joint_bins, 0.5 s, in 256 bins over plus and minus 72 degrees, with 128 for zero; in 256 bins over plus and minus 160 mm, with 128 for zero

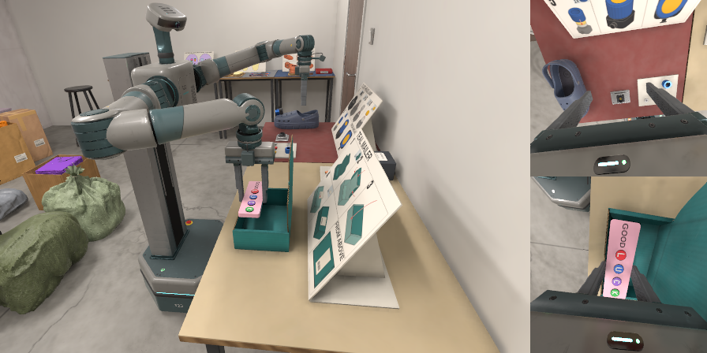R joints 105 82 -101 110 -86 93 -61, 474 -529 925, 0 1 -100, 100 -2 0, 57. L joints 106 41 -92 94 -77 97 -126, 627 241 1030, 0 0 -100, 0 -100 0, 128. Torso joints 633. Base. Camera 599 -1240 1367, -11 88 -46, 99 10 -4

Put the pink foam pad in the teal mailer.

128 128 128 128 128 128 128 99 128 128 128 128 128 128 128 255 128 128 128 128
